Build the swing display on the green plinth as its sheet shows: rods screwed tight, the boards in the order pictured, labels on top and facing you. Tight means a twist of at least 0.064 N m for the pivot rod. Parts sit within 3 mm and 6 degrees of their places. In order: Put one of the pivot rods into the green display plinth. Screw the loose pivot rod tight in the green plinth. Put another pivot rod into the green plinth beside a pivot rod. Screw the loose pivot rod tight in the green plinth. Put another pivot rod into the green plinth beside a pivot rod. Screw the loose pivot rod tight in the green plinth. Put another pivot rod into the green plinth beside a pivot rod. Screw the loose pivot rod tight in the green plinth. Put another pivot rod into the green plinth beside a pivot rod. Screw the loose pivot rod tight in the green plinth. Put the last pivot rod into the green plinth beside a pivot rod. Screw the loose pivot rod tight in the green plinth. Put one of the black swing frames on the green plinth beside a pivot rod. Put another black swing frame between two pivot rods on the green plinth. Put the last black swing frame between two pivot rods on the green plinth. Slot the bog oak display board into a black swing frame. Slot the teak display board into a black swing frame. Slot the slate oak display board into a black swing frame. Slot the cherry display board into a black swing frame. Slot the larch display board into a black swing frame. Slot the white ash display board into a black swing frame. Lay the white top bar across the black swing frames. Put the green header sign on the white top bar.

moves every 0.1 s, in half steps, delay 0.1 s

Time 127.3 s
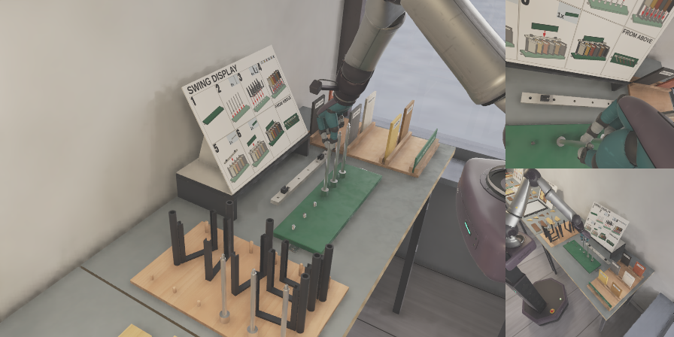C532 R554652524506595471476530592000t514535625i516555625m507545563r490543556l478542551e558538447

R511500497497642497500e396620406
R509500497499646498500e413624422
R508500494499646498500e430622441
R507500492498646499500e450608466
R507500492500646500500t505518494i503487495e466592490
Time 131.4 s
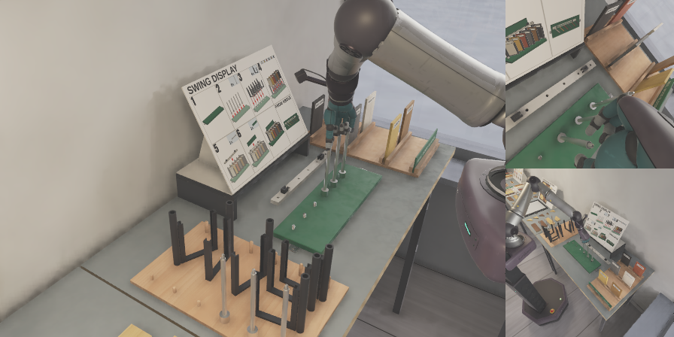C532 R554652523496595468510532594015t515525624i515569625m506543574r490540566l479540560e550546440

R494496498504354501500e600412592
R494496498504352501500
R495496496504350501500
R495496496502350501500
R496496493501350502500e560488572
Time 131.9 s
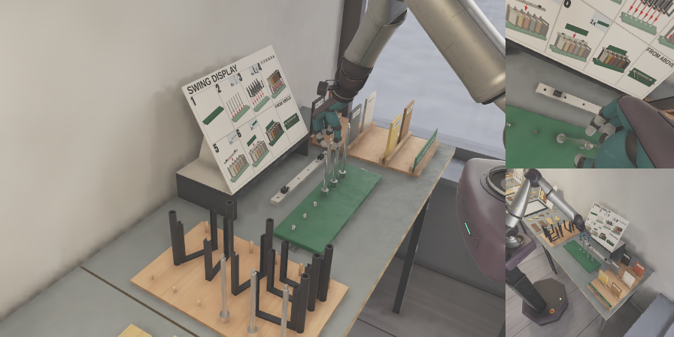C532 R554652523525595482424531557015t515525624i515569625m506543574r490540566l479540560e569532458

R498496493499350502500
R500496492499350502500
R502498492500350500500
R505500491500350500500e513520539
R507500492500350500500e503522530
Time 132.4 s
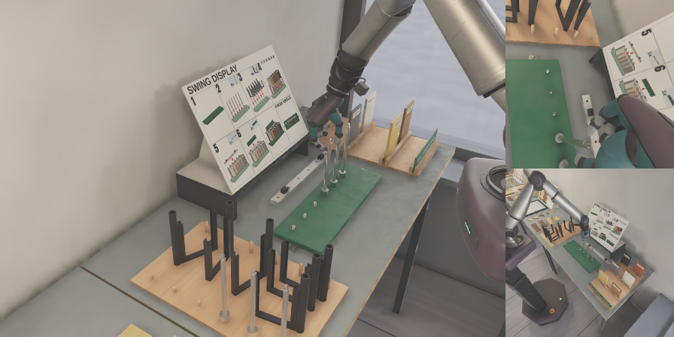C532 R553651523528595513413531462015t515525624i515569625m506543574r490540566l479540560e576533468

R509500492500352500500e498522522
R510498495500358500500t500499500e497518518
R508498494500374500500t500504499i500495499m500501499l500500499e495514511
R507498496498400499500t500501500i500499500m500501500l500499500
R505498497500438500500t500505499i500495499m500500499r500500499
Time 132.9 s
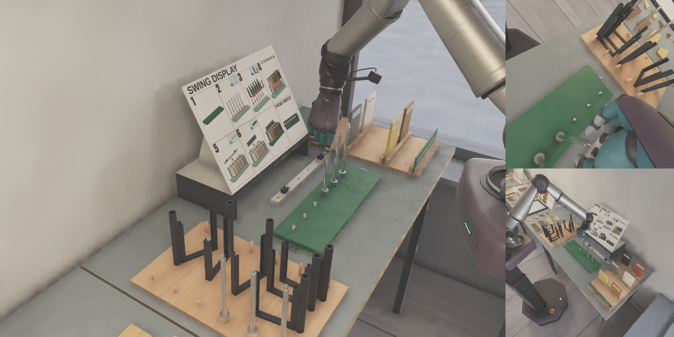C532 R554651523505595531481531407013t515527623i515566625m506544573r490540566l479539559e576536472

Rt500498501i500501501m500500501r499500500
R502500499500490500500t500501500i500498500
Rt500498501i500501500r500500501
Rt500503500i500496499
Rt500500501i499500500
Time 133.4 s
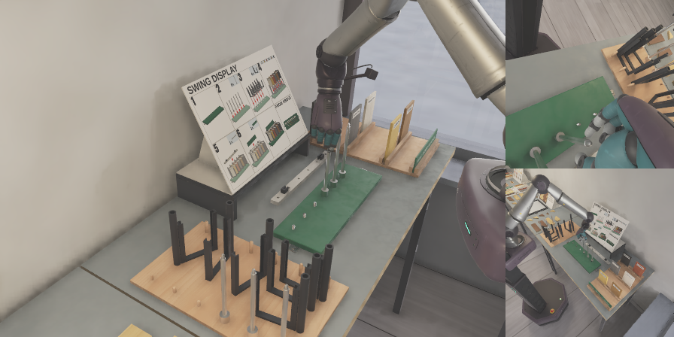C532 R554651523501595531494531405011t515528624i515564625m506543574r490540566l479539560e576536472

Rt500504499i500497499r500501500
Rt500501500i500499500
R503498497501502498500t500505499i501496500m500500499r500500499l500501499
Rt500503501i500498501m500500501r500499500l500501500
Ri500497501m500500501r500500501
R503498497t500503500i500496500r500500501
Rt499505500i500495500
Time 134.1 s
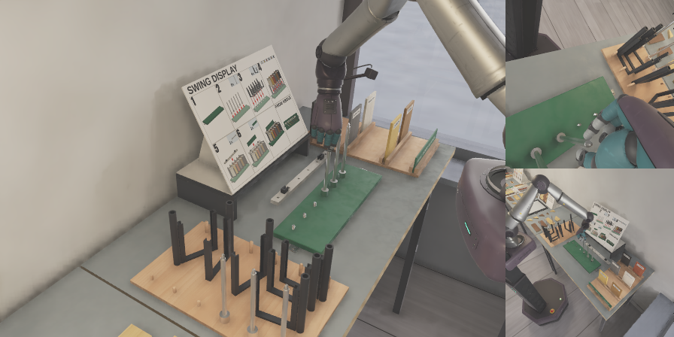C532 R554651523502595531494531405004t516533625i516560626m506543575r490540567l478540559e576536472

Rt500505500i500499500m500500499
Rt500502500
Rt500504498i501493498r500500499
Rt501510496i502486495m500500497r500500497l500500498
Rt502515494i503482493l501500497
Ri503484494m500500497r500500497
Rm500500497r500500497l501501498
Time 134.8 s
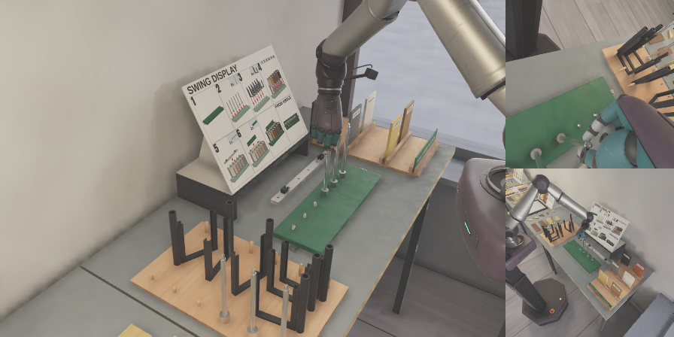C532 R554651522503595531493531405000t515536624i516557625m506544572r490540564l479540557e576536472

Rm500500497r500500497l501500498
R501498498500508500500m500500497r500500497l500500498
R500498500500534500500
R498498499500566500500m500500497r500500497l500500498
R498498501500602500500
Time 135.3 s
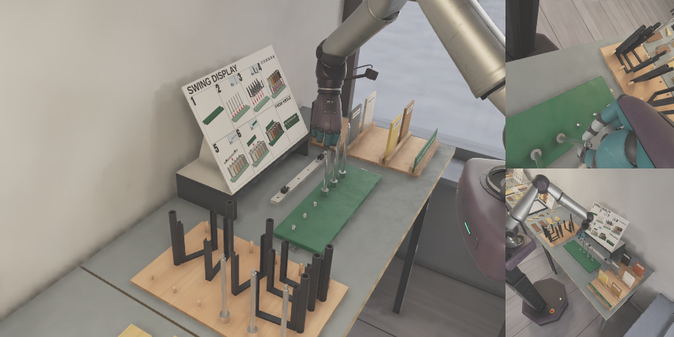C532 R554652523506595530485531406000t515537624i517557625m506544568r490540560l479540554e576536472

R497498503502628501500m500500497r500501498l500501498e502488488
R496498505502642501500
R496498505502648501500m500501498r500501499l500501498
R498498506502648501500e491482466
R500498506502650501500t504515495m500501499r499501499l500501499
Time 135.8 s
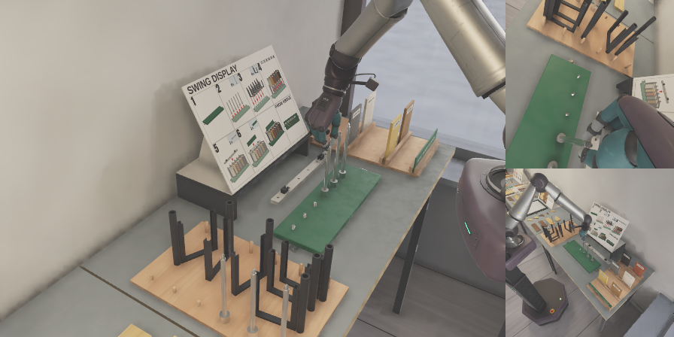C532 R554652523528595515417532455000t514536624i517557625m506545564r490541557l478541551e576533468

R502498507502648501500
R504498507502650501500e464492445
R507498506502648501500r500502499
R509498505502650501500
R510500503502648501500e421532416
